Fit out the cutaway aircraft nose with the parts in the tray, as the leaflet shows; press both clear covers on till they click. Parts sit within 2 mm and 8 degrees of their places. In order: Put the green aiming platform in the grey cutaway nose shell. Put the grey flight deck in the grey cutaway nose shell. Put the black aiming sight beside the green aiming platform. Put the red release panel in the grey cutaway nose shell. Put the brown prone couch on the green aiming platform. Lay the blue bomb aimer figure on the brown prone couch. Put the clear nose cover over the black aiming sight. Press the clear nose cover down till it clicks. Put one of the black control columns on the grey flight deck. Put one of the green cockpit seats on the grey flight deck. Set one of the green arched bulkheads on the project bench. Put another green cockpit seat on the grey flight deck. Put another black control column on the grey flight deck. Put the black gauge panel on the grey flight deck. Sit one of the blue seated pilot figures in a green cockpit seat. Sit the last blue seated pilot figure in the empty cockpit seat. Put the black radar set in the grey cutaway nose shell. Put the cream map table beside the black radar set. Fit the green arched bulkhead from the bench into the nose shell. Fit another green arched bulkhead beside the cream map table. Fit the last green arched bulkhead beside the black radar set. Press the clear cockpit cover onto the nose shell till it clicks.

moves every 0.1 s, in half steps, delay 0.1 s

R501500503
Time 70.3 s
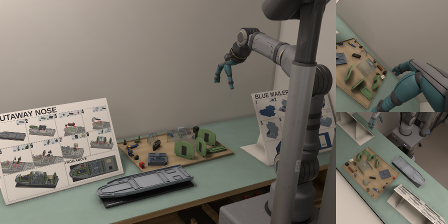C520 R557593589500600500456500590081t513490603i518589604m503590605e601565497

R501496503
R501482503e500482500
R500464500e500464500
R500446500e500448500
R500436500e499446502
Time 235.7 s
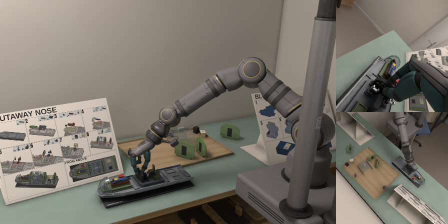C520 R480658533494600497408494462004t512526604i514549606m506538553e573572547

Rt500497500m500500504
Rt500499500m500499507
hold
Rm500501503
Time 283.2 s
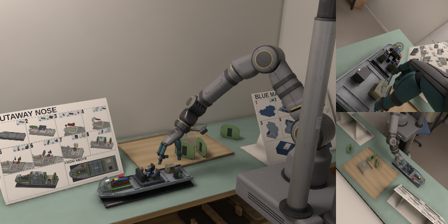C520 R507656554498600499411498455069t513495605i517586605m503565603e583560543

Rm501516500
hold
hold
R504492506500502500500t500506501i500496501m500497500
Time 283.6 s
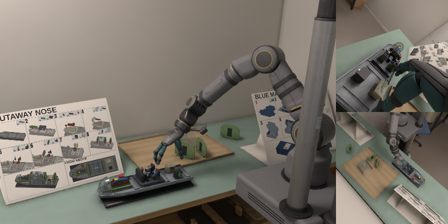C520 R507656554498600499411498455081t513489603i518589604m503589605e583560543

R508484511500506500500t500512501i500489501m500491500
R521476526500518500500t500516501i500485501m500487500
R532474540500530500500t500513500i500487500m500488500
R547474563500546500500t500512500i500488500m500488500
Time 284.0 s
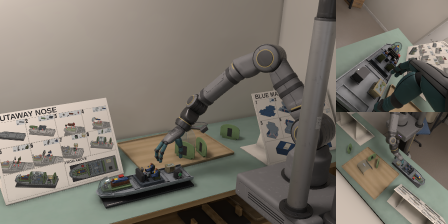C520 R508654557498600499408498461063t513502604i518576605m503579605e586557541

R558478577500556500500t500514500i500488500m500488500
R567482591500566500500t500515500i500488500m500488500
R573486596500572500500t500512500i500488500m500488500
R576488600501576498500t500508500i500495500m500488500
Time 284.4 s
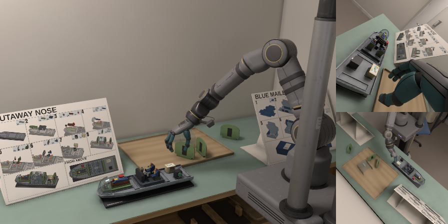C520 R518650570498600500400498493033t513518604i518562605m504565605e594552539

R577492602501576498500t500502500i500495500m500495500
R575494601501576498500t500503500i500496500m500495500
R575496601500576500500t500502499m500500499
R575496601500576500500t500501500m500498500
